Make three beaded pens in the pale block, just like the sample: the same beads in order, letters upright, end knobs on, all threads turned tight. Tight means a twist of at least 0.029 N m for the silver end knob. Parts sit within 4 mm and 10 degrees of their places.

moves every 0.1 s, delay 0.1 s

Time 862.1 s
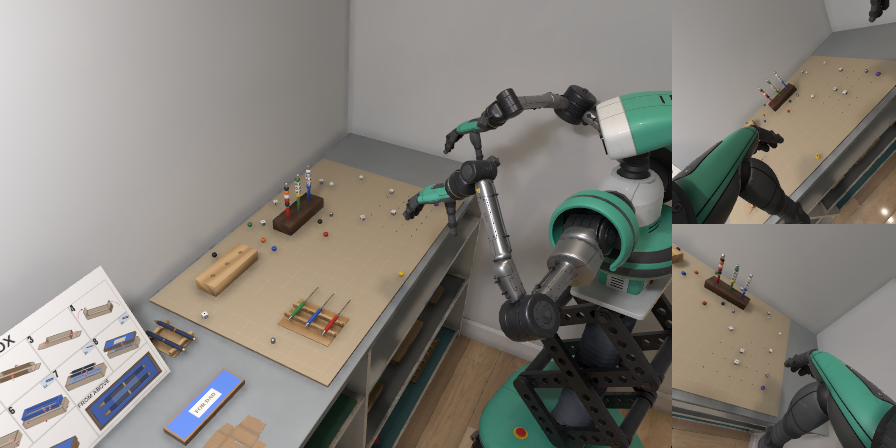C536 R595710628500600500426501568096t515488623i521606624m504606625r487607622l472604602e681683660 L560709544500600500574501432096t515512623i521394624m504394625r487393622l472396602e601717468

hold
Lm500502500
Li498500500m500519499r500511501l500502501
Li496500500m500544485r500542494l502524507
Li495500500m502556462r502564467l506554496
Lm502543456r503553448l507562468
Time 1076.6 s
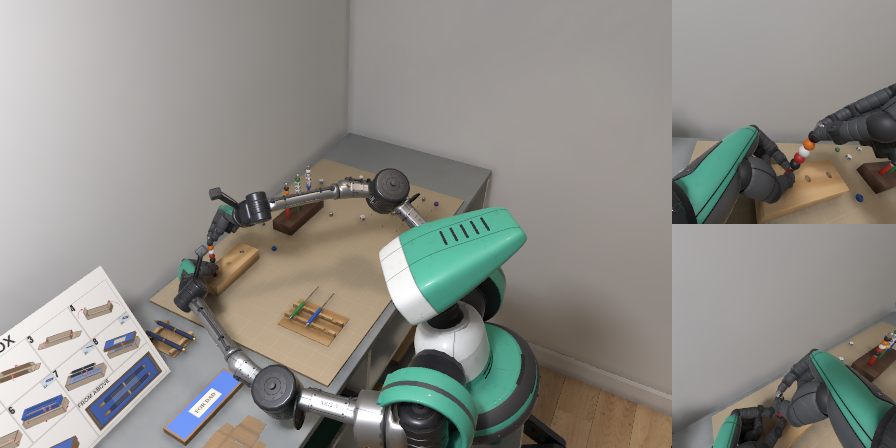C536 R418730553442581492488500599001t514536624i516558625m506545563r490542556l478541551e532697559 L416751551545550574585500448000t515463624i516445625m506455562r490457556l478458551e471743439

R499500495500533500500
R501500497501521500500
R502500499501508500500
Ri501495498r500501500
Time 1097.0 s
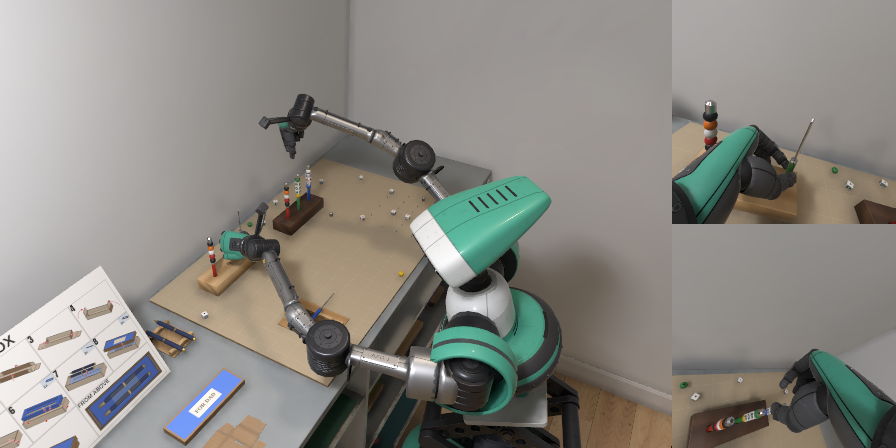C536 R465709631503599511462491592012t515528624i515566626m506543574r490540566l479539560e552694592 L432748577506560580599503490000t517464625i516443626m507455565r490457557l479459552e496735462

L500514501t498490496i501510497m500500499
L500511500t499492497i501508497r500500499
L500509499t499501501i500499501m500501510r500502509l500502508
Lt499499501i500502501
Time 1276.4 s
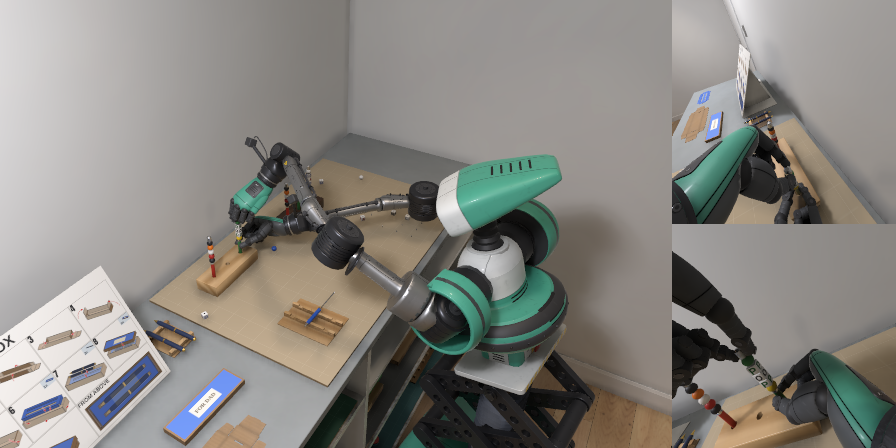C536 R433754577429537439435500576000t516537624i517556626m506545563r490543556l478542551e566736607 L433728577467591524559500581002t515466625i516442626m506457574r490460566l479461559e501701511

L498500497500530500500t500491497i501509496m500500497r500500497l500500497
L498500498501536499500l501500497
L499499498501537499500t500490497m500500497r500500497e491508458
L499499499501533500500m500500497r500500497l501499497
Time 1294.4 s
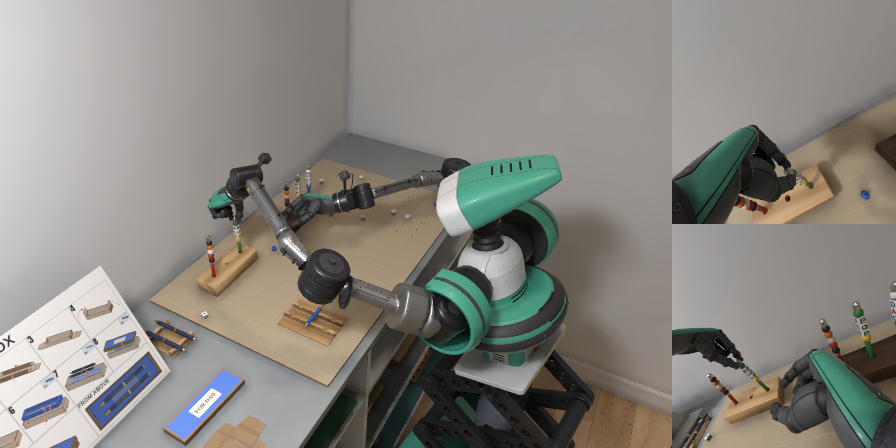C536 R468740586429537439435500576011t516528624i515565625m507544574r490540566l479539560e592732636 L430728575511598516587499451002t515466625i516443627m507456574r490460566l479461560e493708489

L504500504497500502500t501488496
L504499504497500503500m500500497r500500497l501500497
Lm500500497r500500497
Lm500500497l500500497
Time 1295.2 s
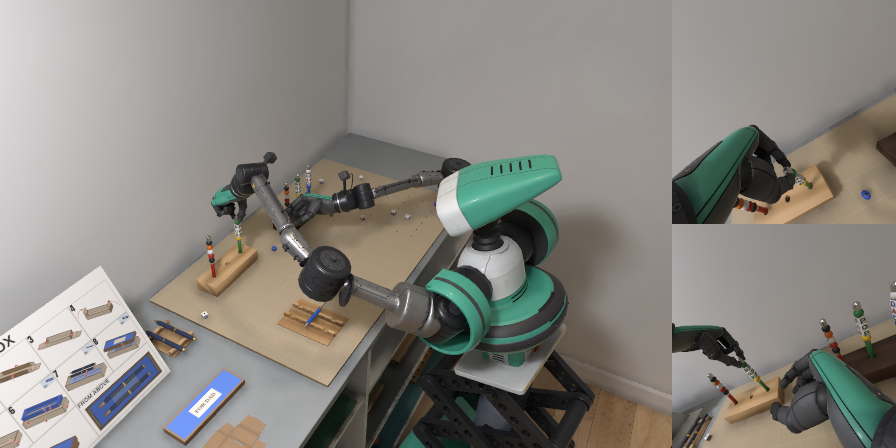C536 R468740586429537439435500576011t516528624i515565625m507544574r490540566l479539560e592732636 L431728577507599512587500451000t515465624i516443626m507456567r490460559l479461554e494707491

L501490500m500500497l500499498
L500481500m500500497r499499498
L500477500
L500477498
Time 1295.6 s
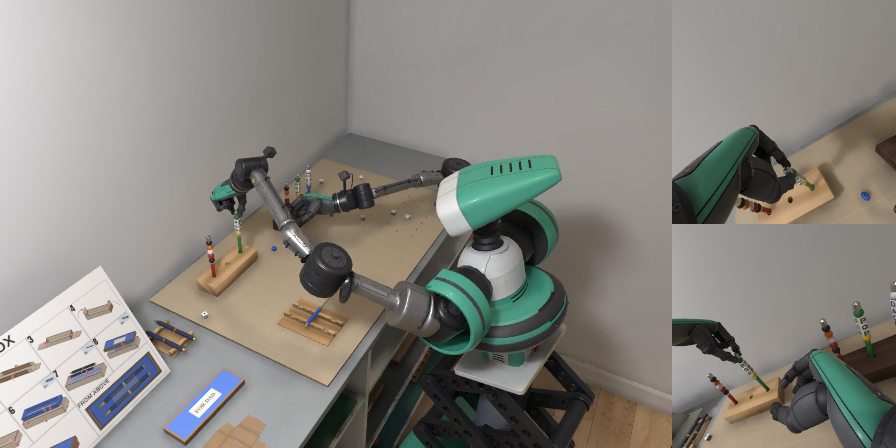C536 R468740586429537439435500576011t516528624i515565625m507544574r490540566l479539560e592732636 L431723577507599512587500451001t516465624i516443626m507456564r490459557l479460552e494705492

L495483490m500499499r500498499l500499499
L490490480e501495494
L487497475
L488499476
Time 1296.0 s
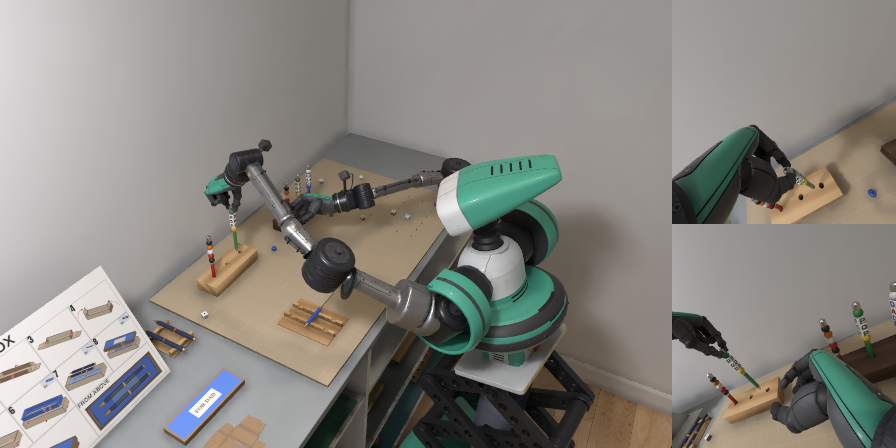C536 R468740586429537439435500576011t516528624i515565625m507544574r490540566l479539560e593732636 L428717571507599512587500451001t516465624i516443626m507455563r490457556l478459551e496703493

L491501481
L493501486
L496500492
hold
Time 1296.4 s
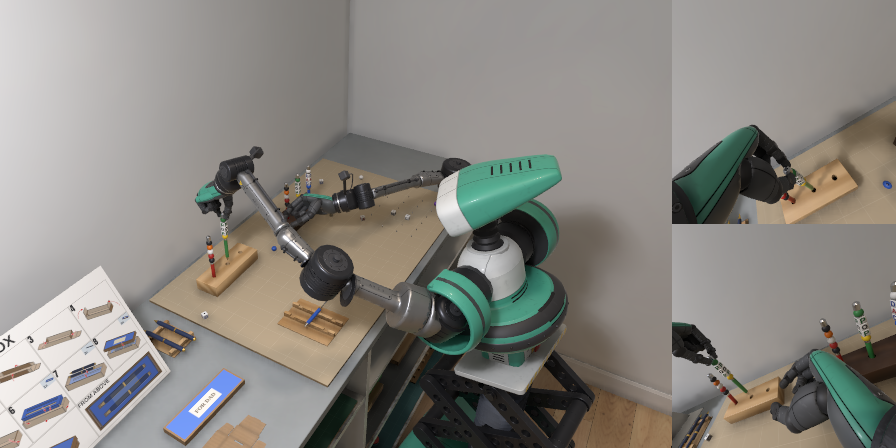C536 R468740586429537439435500576011t516528624i515565625m507544574r490540566l479539560e593732636 L424718564507599513587500451001t516465624i516443626m507455563r490457556l478458551e495704488

hold
hold
hold
hold
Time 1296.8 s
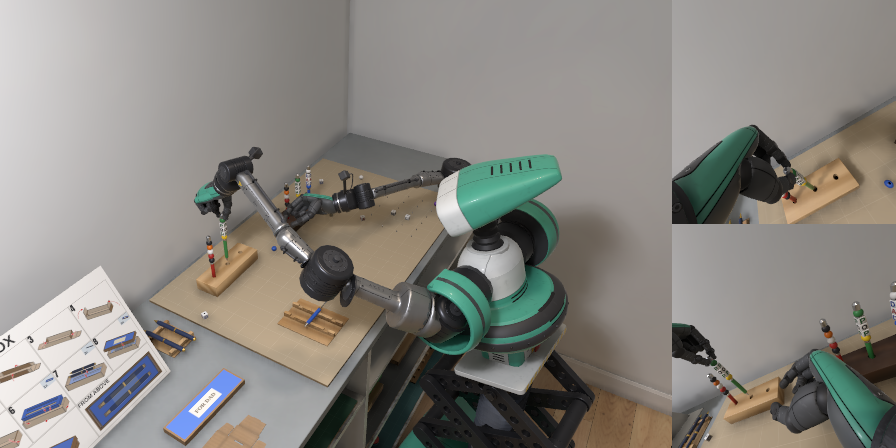C536 R468740586429537439435500576011t516528624i515565625m507544574r490540566l479539560e593732636 L424717563507599512587500451001t516465624i516443626m507455563r490457556l478458551e495704488

L500505501500502500500
L500511501500504500500
L500513500
L500512500
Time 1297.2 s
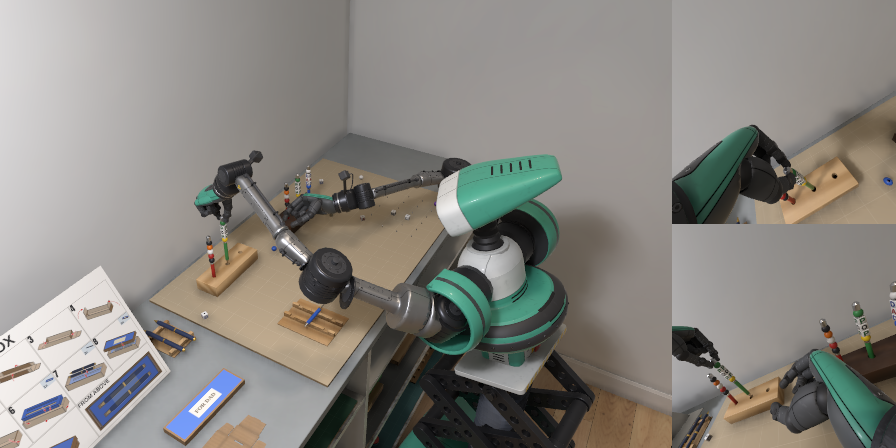C536 R468740586429537439435500576011t516528624i515565625m507544574r490540566l479539560e593732636 L424721564507599512585500448001t516465624i516443626m507455563r490457556l478458551e494706488

L501511500
L501511500
L500511499
L500510499500500499500
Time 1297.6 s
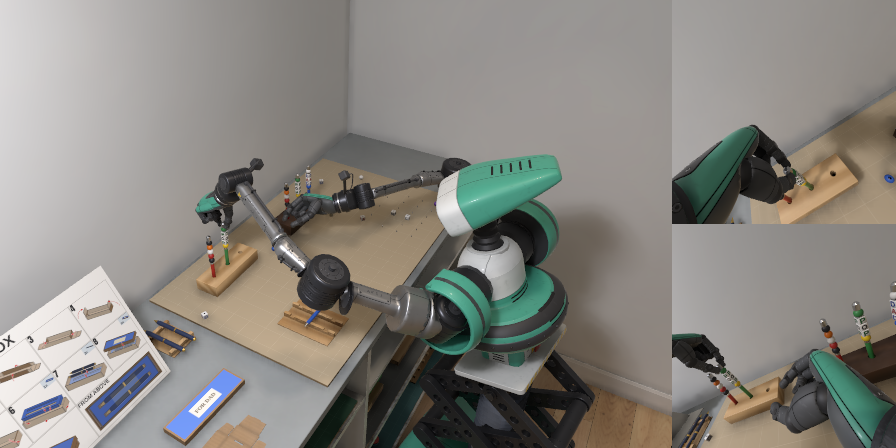C536 R468740586429537439435500576011t516528624i515565625m507544574r490540566l479539560e593732636 L424726564507599512585500448001t516465624i516443626m507455563r490457556l478458551e493708485

L502506497
L503501494
L501499496
L500499501
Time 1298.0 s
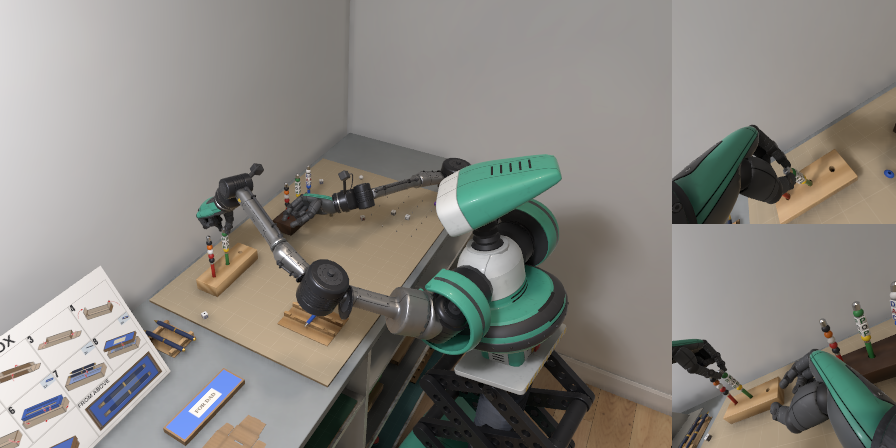C536 R468740586429537439435500576011t516528624i515565625m507544574r490540566l479539560e592732636 L425728562508599512585499448001t516465624i516443626m507455563r490457556l478458551e493709482

L499500504
L499499504
L500499502
hold
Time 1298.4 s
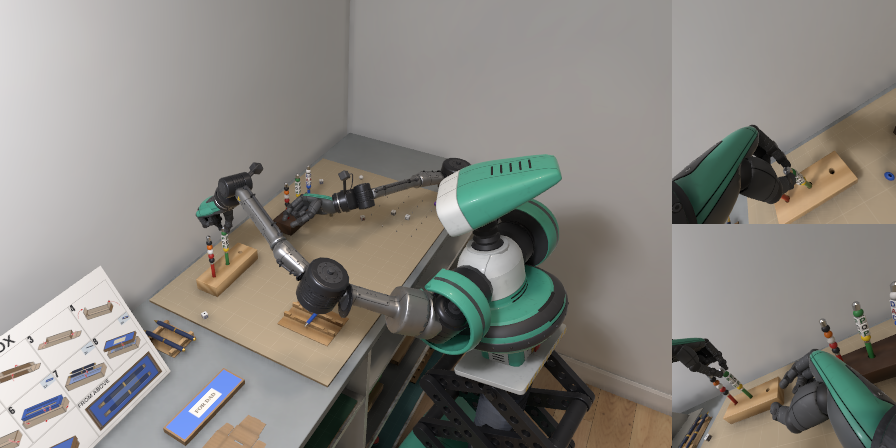C536 R468740586429537439435500576011t516528624i515565625m507544574r490540566l479539560e593732636 L424728564508599512585499448001t516465624i516443626m507455563r490457556l478458551e493709484

hold
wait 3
L500499500
L499499501
hold
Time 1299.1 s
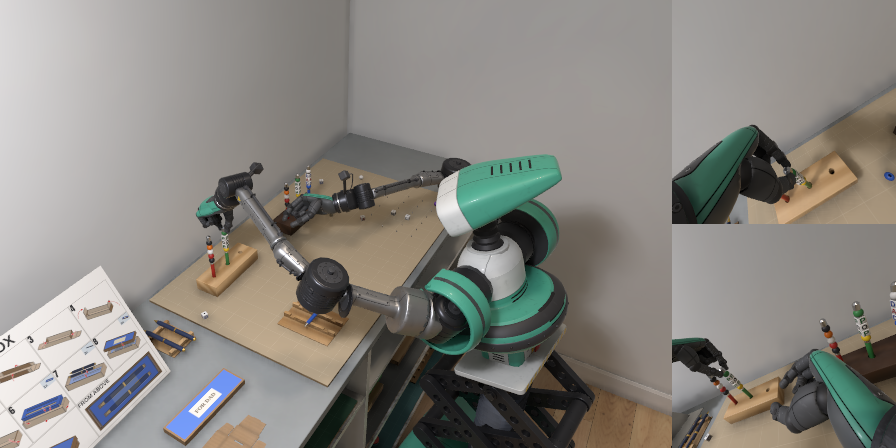C536 R468740586429537439435500576011t516528624i515565625m507544574r490540566l479539560e592732636 L424728564508599512585499448001t516465624i516443626m507455563r490457556l478458551e493709484

hold
hold
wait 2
Lt500495498i500506498
L500500500500500501500t500499500i500501500
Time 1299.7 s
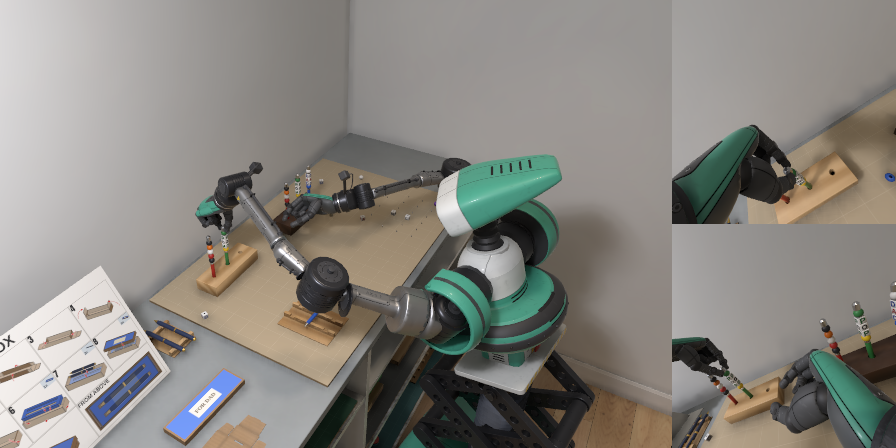C536 R468740586429537439435500576011t516528624i515565625m507544574r490540566l479539560e592732636 L424728564508599512585499448001t516465624i516443626m507455563r490457556l478458551e492709484

Lt500501500i500499500
L501499499500500500500t500501500i500498500
Lt500502500i500498500
Lt500503500i500497500
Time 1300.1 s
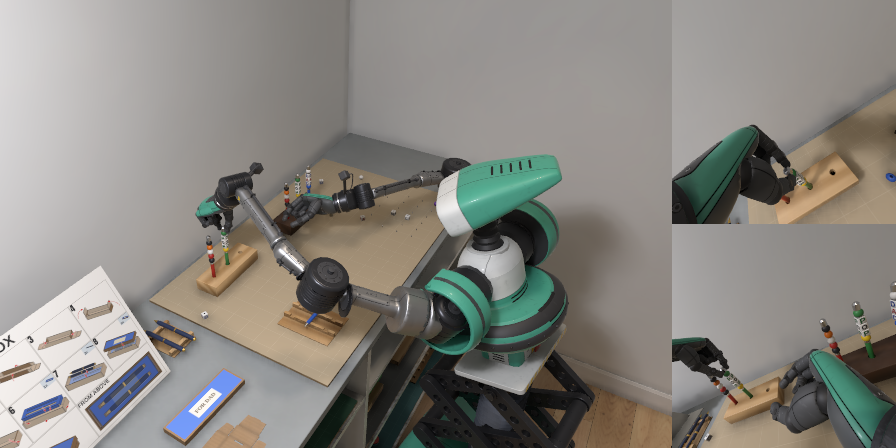C536 R468740586429537439435500576011t516528624i515565625m507544574r490540566l479539560e593732636 L424728564508599512585500448004t516467624i516441626m507455563r490457556l478458551e492709484

Lt500505500i499493500m500501504r500501504l500501503
Lt500504500i499494500
Lm499501508r500502507l501502506
Lm499500505l500501504
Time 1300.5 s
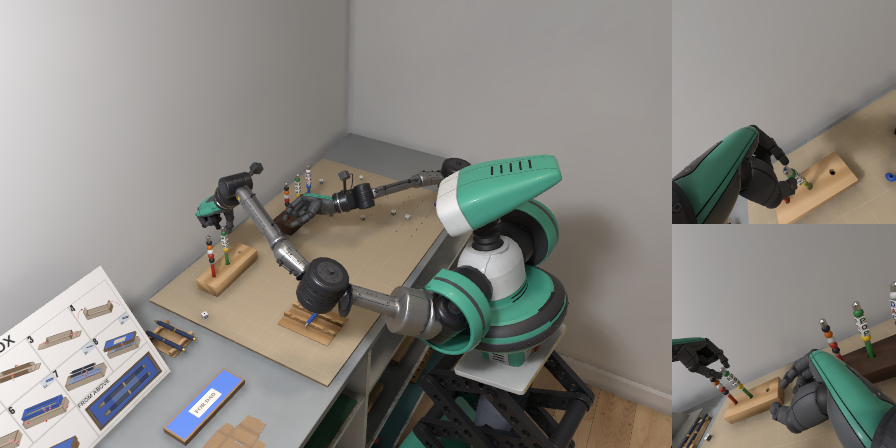C536 R468740586429537439435500576011t516528624i515565625m507544574r490540566l479539560e592732636 L424728564508599512585500448011t515472624i515435626m507456566r490458559l478460553e492709484

Lm500499504r500500503l500500502
Lm500500502r500500502l500500502
L500498500m500500502r500500502
L500488500m500500502e503492505
L502479499501500500500m500500502r500500502l501500502
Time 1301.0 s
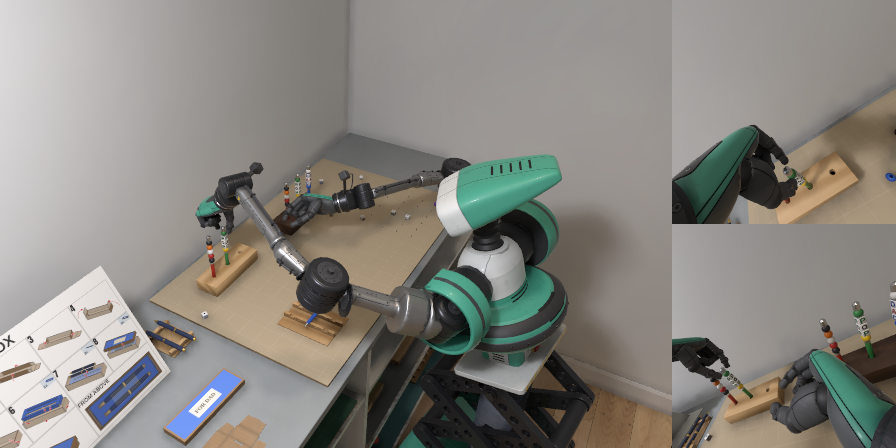C536 R468740586429537439435500576011t516528624i515565625m507544574r490540566l479539560e592732636 L424728564508599512585500448012t515472624i515434626m506456571r490459564l478461558e493709484

L511483492503499498500m500500502
L520497484506497497500
L527513478509496496500r500501500
R500499499501500500500 L530526476511495494500
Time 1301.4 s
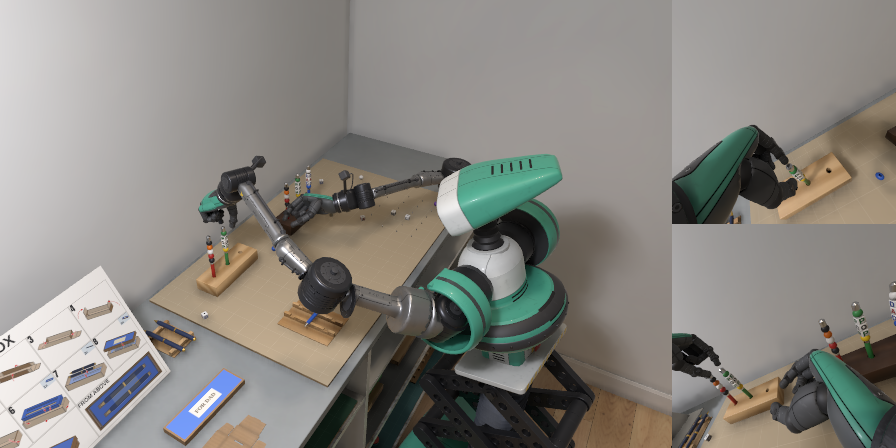C536 R468740586429537439435500576011t516528624i515565625m507544574r490540566l479539560e593732636 L428723561509598517586500450012t515472624i515434626m506456574r490459566l479461560e494708478

L528535478511495493500
L525540482511496493500e511527455
L520538486510497494500e512524463
L515533489508497495500e511521472
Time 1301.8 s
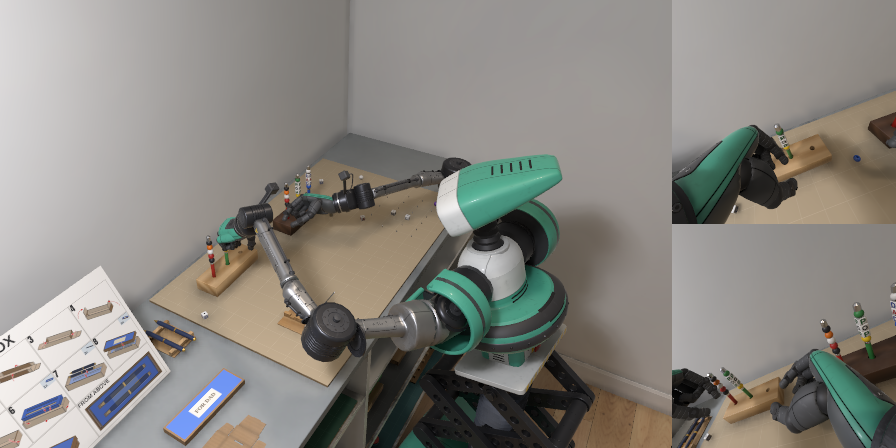C536 R468740586430537440435499576011t516528624i515565625m507544574r490540566l479539560e593732636 L440736552515593533590501456012t515472624i515434626m506456574r490460566l479461560e497719456

L511525492506498496500e509514481
L508519494504499497500
L504509497
hold
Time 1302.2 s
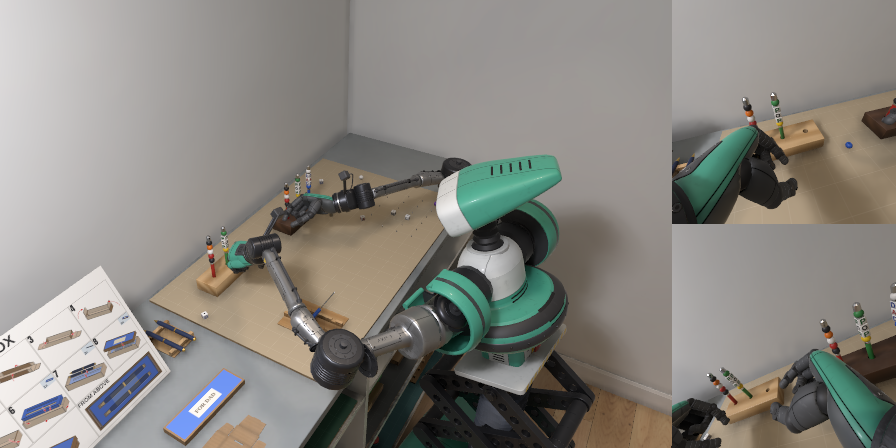C536 R468740586429537440435499576011t516528624i515565625m507544574r490540566l479539560e593732636 L445748549519588543591500459012t515472624i515434626m506456574r490460566l479461560e501726446

hold
hold
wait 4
B501501505
B505504519
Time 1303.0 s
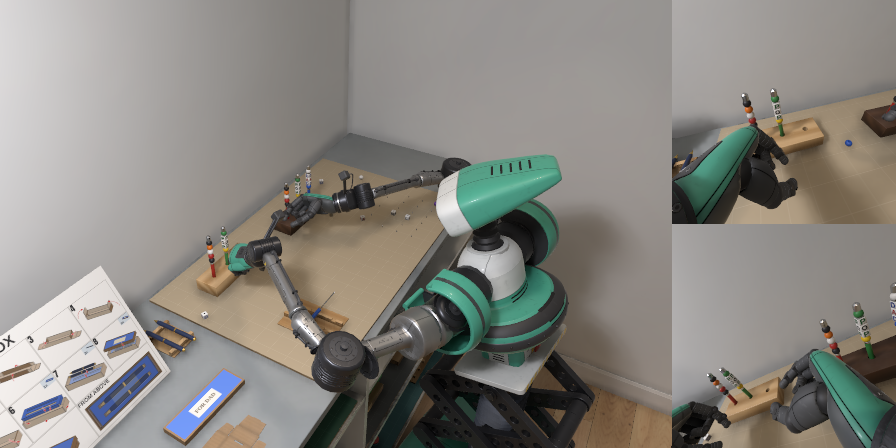C536 R468740586430537440435499576011t516528624i515565625m507544574r490540566l479539560e592732636 L445749549519588543591500459012t515472624i515434626m506456574r490460566l479461560e501726446

B509508536
L497501498 B510510545
B510510543
B507507530
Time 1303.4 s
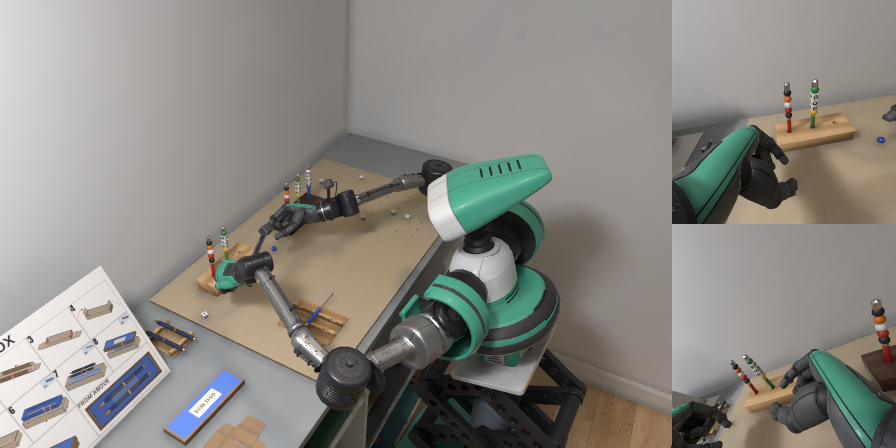C536 R456740569437537432427499568011t516528624i515565625m507544574r490540566l479539560e577732633 L437749529515588545595500469012t515472624i515434626m506456574r490460566l479461560e504726435

R503498501 B503503513
hold
hold
hold
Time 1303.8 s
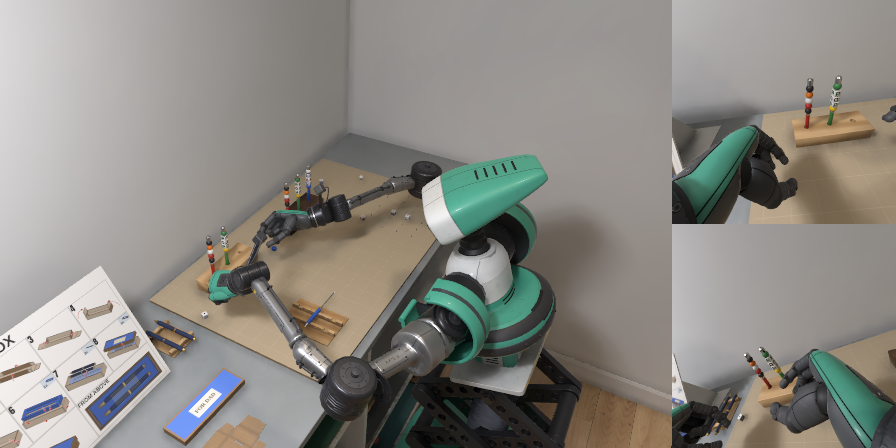C536 R453740563439537430424499565011t516528624i515565625m507544574r490540566l479539560e568732631 L436748523513588545596500473012t515472624i515434626m506456574r490460566l479461560e505726429

hold
hold
hold
R510502492502499498500
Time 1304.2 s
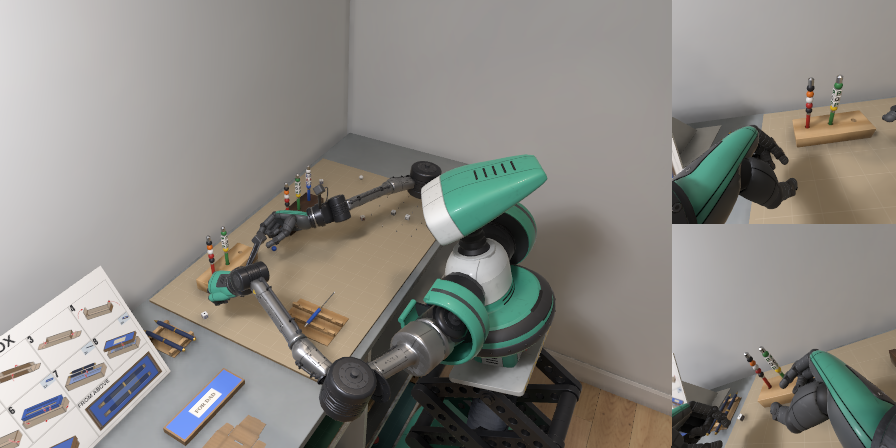C536 R452740562439537430424499565011t516528624i515565625m507544574r490540566l479539560e568732630 L435749523513588545596500473012t515472624i515434626m506456574r490460566l479461560e505726429

R519506482505498496500
R525509475507497495500e501491500
R529511471509496494500e499488498
R532512468509495493500e497488496
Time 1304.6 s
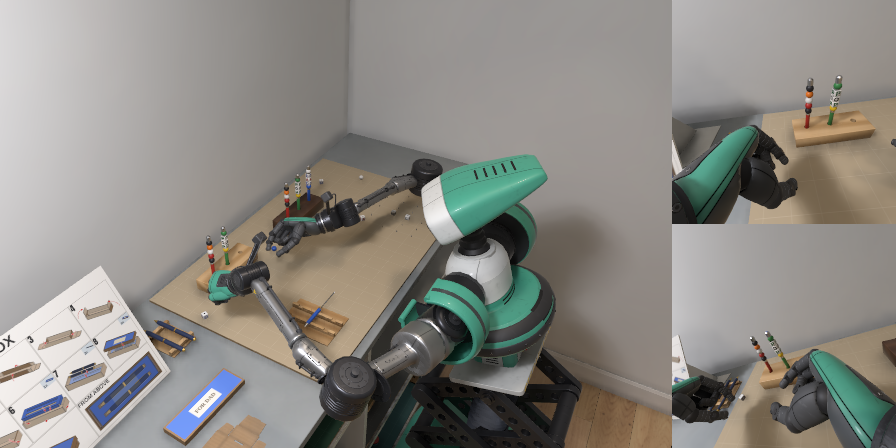C536 R461743554444546431422499563011t516528624i515565625m507544574r490540566l479539560e569730631 L435749523513588545596500473012t515472624i515434626m506456574r490460566l479461560e505726429

R533512466510495493500e495487494
R533512466510495493500e493486491
R533512466510496493500e491487489
R533512466509496493500e489486486
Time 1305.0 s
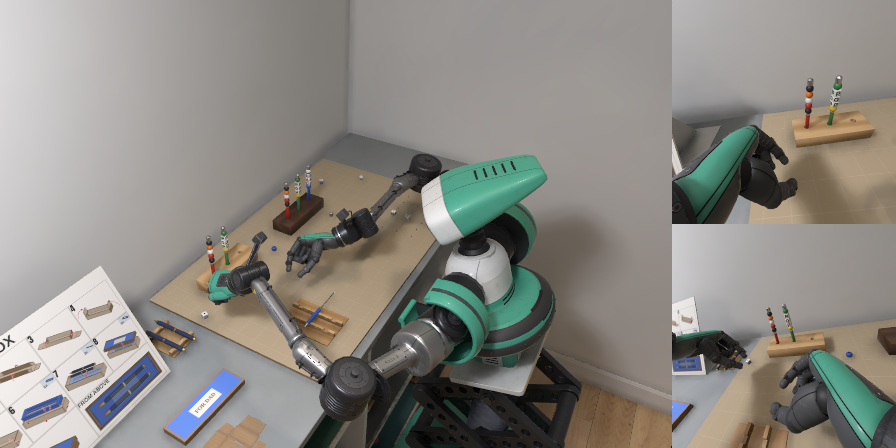C536 R476749540454561436418498557011t516528624i515565625m507544574r490540566l479539560e567725628 L435748523513588545596500473012t515472624i515434626m506456574r490460566l479461560e505726429

R531512468509496493500e488486484
R527510473508496494500e489488484
R522508477507496495500e490492486
R517507482505497496500e492493488
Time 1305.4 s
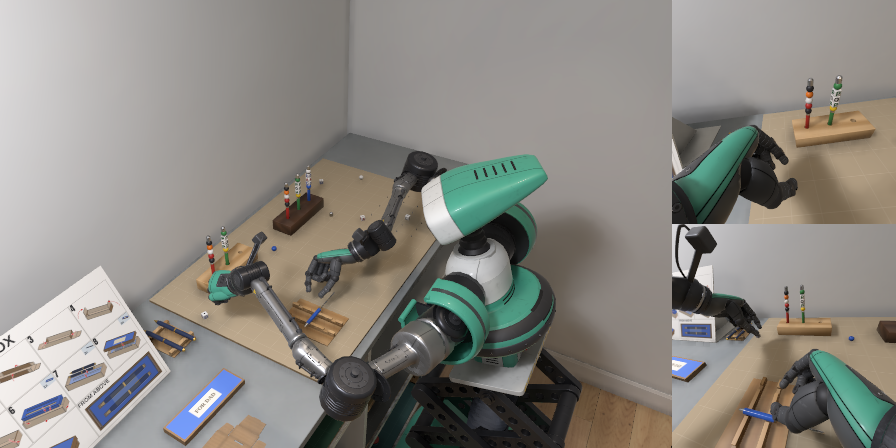C536 R489755527463573442415499552011t516528624i515565625m507544574r490540566l479539560e562719622 L435749523513588545596500473012t515472624i515434626m506456574r490460566l479461560e505726429

R513505487503498497500
R507502493502499498500
hold
R500499500
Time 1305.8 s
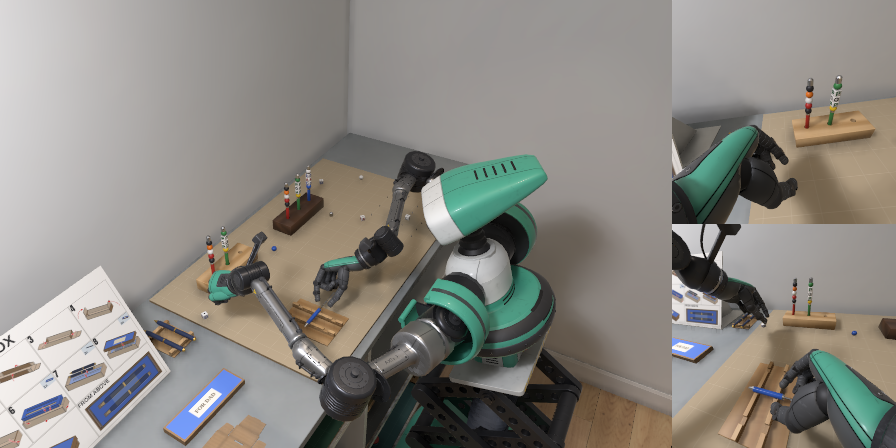C536 R494757523468577445414500550011t516528624i515565625m507544574r490540566l479539560e559717618 L435749523513588545596500473012t515472624i515434626m506456574r490460566l479461560e505726429

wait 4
R500499499
hold
hold
R500500500
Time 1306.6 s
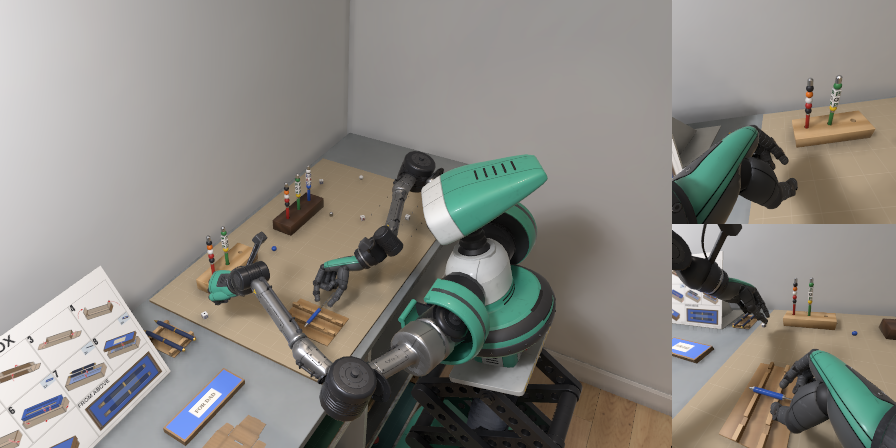C536 R493757523468577444413500550011t516528624i515565625m507544574r490540566l479539560e559717618 L435749523513588545596500473012t515472624i515434626m506456574r490460566l479461560e505726429

hold
R499500499
R493504496
R487509493
R487513492
R490515494
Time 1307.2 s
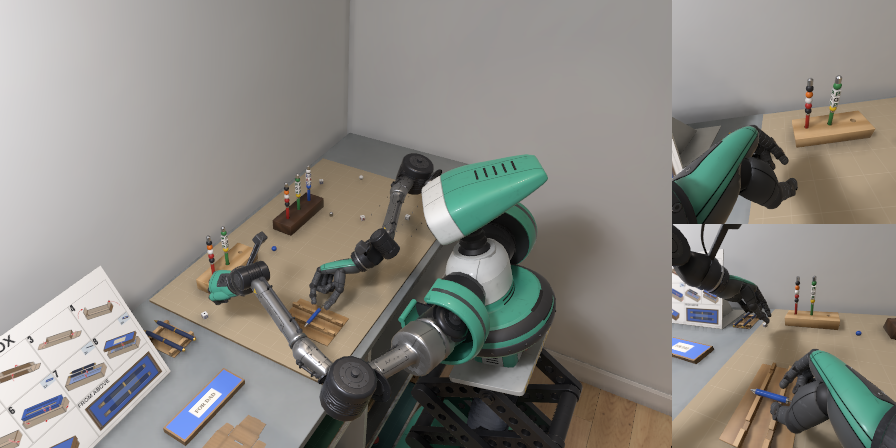C536 R490759521468577444413500550011t516528624i515565625m507544574r490540566l479539560e557719615 L435749523513588545596500473012t515472624i515434626m506456574r490460566l479461560e505726429

R494513496
R498510497
R500506499
hold
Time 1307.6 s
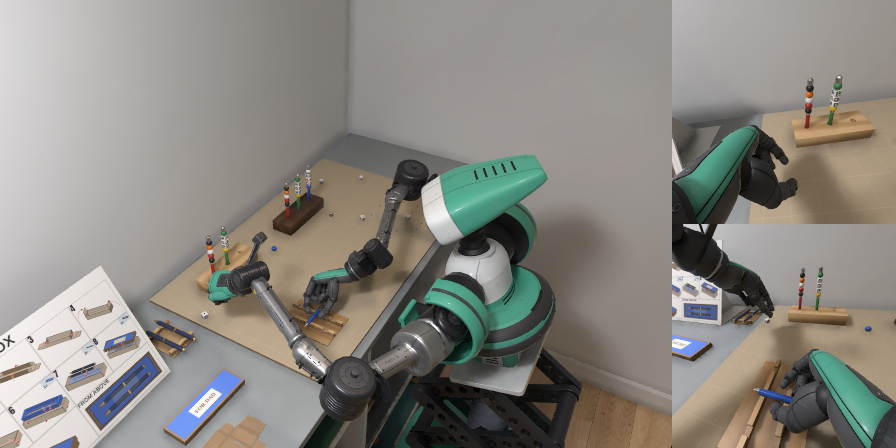C536 R487764519468577444413500550011t516528624i515565625m507544574r490540566l479539560e554722613 L435749523513588545596500473012t515472624i515434626m506456574r490460566l479461560e505726429

Rt499500500
R500499500
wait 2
Rt500502500i500498500
Rt500504500i500496500
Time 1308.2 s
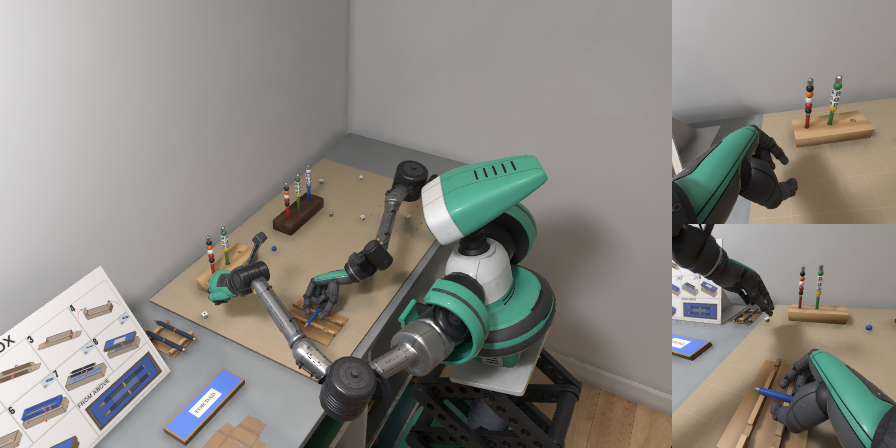C536 R487765519468577444413500550012t515528624i515565625m507544574r490540566l479539560e554722613 L435749523513588545596500473012t515472624i515434626m506456574r490460566l479461560e505726429

hold
Rt499504500i500496500
Rt499504500i500496500
R500498500i500496500e501496500
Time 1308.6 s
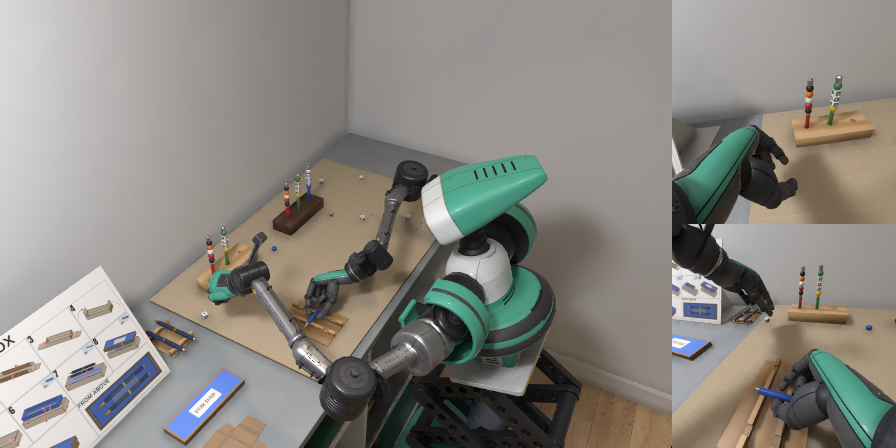C536 R487765519468577444413500550005t515532624i515561625m507544574r490540566l479539560e554722613 L435749523513588545596500473012t515472624i515434626m506456574r490460566l479461560e505726429

R501490500t500504500i501496500e502492500
R500482501t500504500i501496500e503489500
R496479504504497501500t500499500i500496500
R491479509508494502500t500497500i500496500
